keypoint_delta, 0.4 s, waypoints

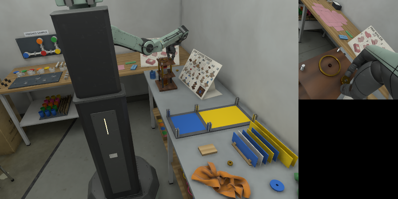R 137 624 1593, 0 100 0, -51 0 86, 11, tips 18 34 149, 22 75 150, 8 54 85, -13 50 74. Base. Camera 885, -4 54 84, 100 7 0

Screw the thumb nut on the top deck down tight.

R500500499503500494495500507t502495500i500506500m500500499r500500500 B500500500
